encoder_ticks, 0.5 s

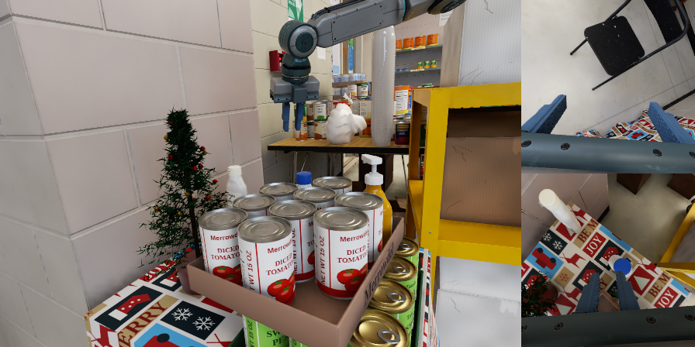R joints -11 70 80 51 -76 -86, 394 -777 353, -5 -35 -93, -99 15 0, 21. L joints 35 3 85 13 -87 -160, 757 228 452, 54 -17 -82, 21 -92 33, 110. Torso joints 939. Camera 735 -82 430, -32 -91 -25, -93 35 -8
1921,2847,2960,2626,1182,1071,21,2445,2085,3020,2199,1057,230,110,939

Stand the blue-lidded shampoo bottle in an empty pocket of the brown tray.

1974,2716,2881,2506,1163,1152,72,2445,2085,3020,2199,1057,230,110,939
